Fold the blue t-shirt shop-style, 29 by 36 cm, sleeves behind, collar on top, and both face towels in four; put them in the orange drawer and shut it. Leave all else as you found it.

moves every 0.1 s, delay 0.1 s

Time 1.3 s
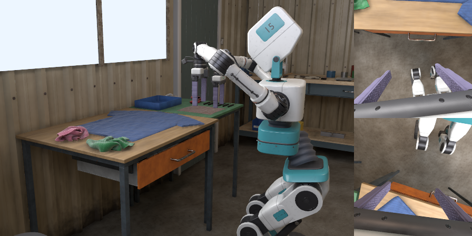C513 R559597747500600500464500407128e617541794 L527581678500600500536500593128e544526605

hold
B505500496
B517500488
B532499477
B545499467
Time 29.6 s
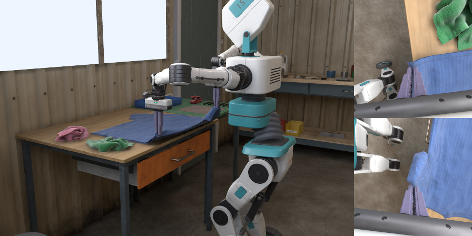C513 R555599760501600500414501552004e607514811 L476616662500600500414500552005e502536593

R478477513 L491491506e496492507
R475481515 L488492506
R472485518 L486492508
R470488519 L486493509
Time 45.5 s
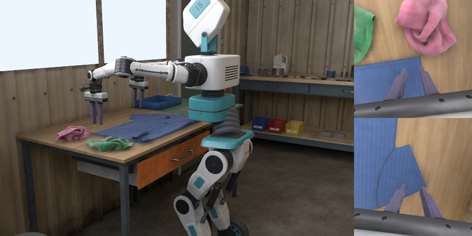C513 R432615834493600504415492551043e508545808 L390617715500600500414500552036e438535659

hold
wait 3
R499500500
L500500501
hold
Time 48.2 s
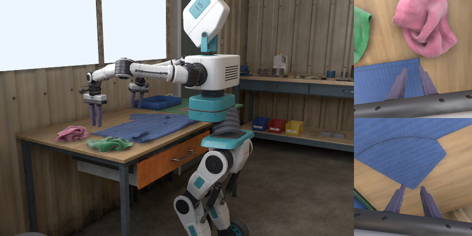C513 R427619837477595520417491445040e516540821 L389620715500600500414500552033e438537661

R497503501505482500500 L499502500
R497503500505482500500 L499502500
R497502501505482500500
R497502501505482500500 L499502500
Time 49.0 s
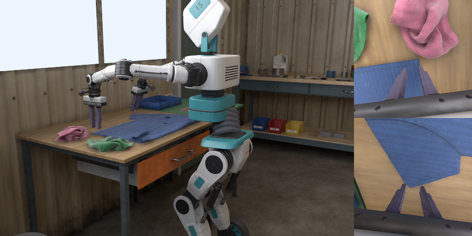C513 R424623838468593520448500414040e518543824 L388624716500600500414500552033e437539662

R497515501 L500514500
R498509501 L500509500
hold
hold
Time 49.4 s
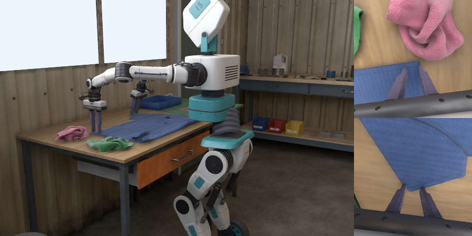C513 R423627838468593519448500415040e517546822 L388628716500600500414500552033e437541662

hold
R500500500 L500501500
R500502500 L500502500
R500503500 L500504500
R500504500 L500505500
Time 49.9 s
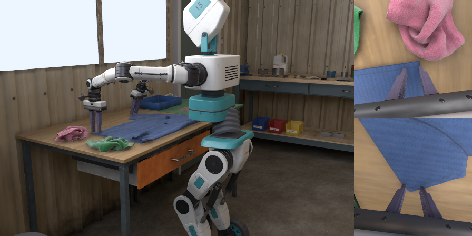C513 R423628838468593519448500415040e517546822 L388629716500600500414500552033e437541663

R500504500 L500505500
R501504499 L500504500499501500497
R501504499 L500505500
R500504500500500500500 L500506500500500500500
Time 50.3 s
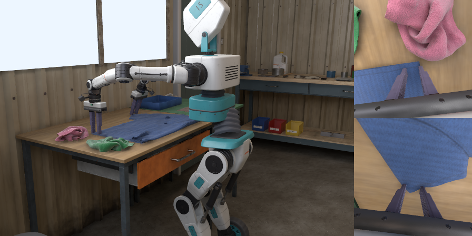C513 R423629838468593520448500415040e517546822 L388630716500600499415500552034e437542663

R500505500 L500505499500500500508
hold
L500506500
hold
R501506500500499500494 L500506499500500500496
R501506499 L501506499
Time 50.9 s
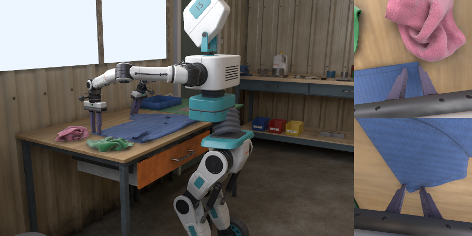C513 R423629838467592520448500415040e518546823 L388630716500600500415500552031e437542663

R501505499500500499490 L502506499500500500490
L502506498
R501506499500500499490 L501506498500500500497
R501506500500500499494 L502506498
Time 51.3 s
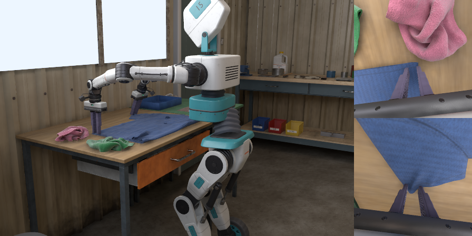C513 R423629838467592520448500414029e518546823 L388630715500600500415500552020e437542662

R501506500500500499490 L502506498500500500496
L502506498
R502506499500500499495 L502506498499500500496
L503506497
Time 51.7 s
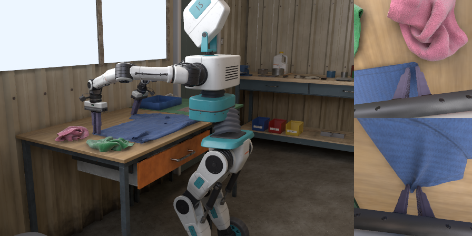C513 R423629838467592520448500414015e518546823 L389630715500600500415500552013e437542661

R502506500499500499495 L503506497500500499496
hold
R501505500500500499497 L502507498499500499497
R502505500 L503507497
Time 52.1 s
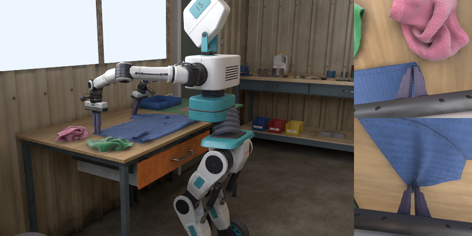C513 R424629838466592519448499414004e518546824 L389630715500600500415500552002e437541661

R502506499 L503507497
L504507497
hold
L502506497
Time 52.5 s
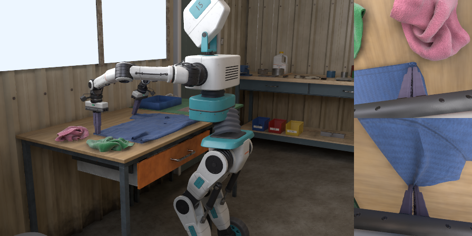C513 R424629838466592520448499414004e518546824 L390630714499600500415500552002e437541660

hold
L502507498
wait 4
R501506499499500498500
hold
R502506499500500497500
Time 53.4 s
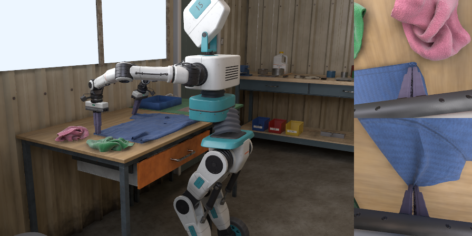C513 R424629838467592519448499414004e518546823 L390630714499600500415500552002e437541660

R502504499 L502506498500500499500
R503498498 L503502497
R505490498 L504497496
R505483498 L503493497
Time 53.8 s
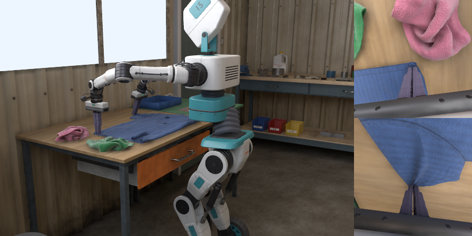C513 R425628837469593519448501414004e518544824 L391630714500600500415500552002e438541658

R505481497 L502489498
R504481498 L503488498
R504483498 L503490498
R503490498 L501494499
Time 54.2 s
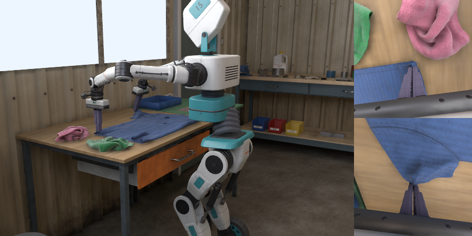C513 R427620836469593520448501414004e521539826 L392625713500600500415500552000e438538656

hold
hold
hold
R500500500 L500500500
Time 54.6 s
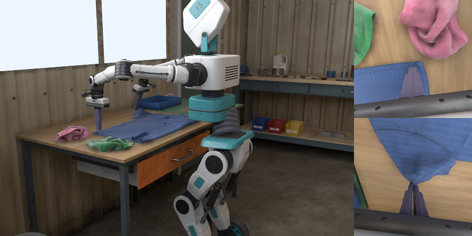C513 R427618836469593519448501414004e521538826 L392624712500600500415500552000e438538656

hold
L500500500500500500523
L499501501
L498501502500500500540
L498502503500500500540
L498502503500500500540
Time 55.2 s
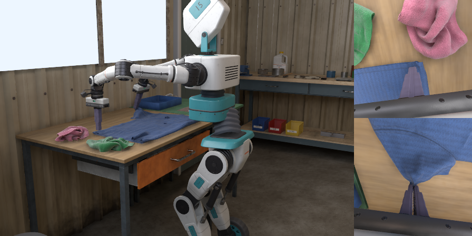C513 R427618836469593519448501414004e521538826 L392624713500600500415500552008e438539657

L498503503500500500527
L498505502
L499507502
L499508501
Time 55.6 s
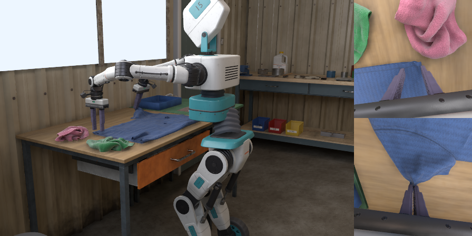C513 R427618836469593519448501414004e521538826 L391626714500600500415501552046e438540659

L499506501
hold
hold
hold
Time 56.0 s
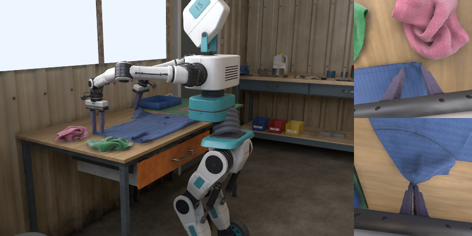C513 R427618836469593519448501414004e521538826 L391628714500600500415500552046e437541660

L500501500
L500503500
L500504499
L500505499500500501500
L500505500
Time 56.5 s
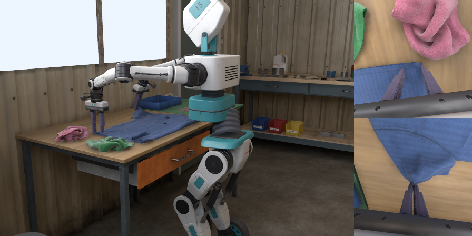C513 R427618836469593519448501414004e521538826 L391630714500600500415500552046e437541659

L500505500
L500505500
hold
L500505500
L500505500501500500496
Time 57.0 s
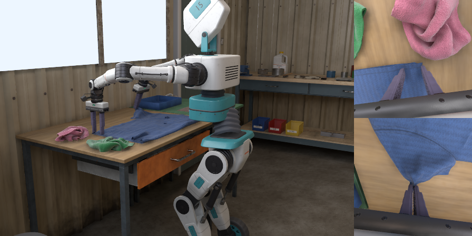C513 R427618836469593519448501414004e521538826 L390630714500600500415500552046e437541660

hold
L500506499500500500490
L501505499500500500496
L501505499
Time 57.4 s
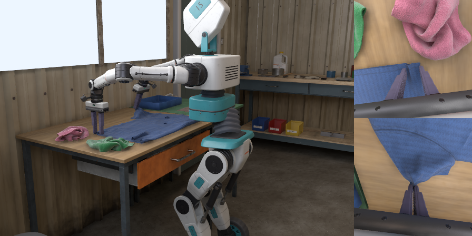C513 R427618836469593519448501414004e521538826 L391630714500600500415500552037e437542659

L501505499500500501497
L502505498500500501495
L502505498500499500495
L502505498500499499490
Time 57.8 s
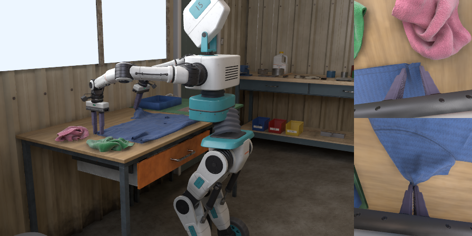C513 R427618836469593519448501414004e521538826 L391630714499600500414499552038e437541658

L501505499500500500500
L501505499500500500496
hold
L501505498500500500497
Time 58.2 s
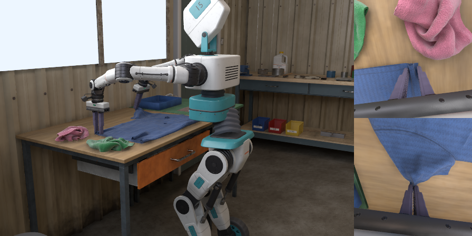C513 R427618836469593519448501414004e521538826 L392630714500600500414500551024e438541658

L502505498
L501505498500500500495
L502505498
L501505498500500500497
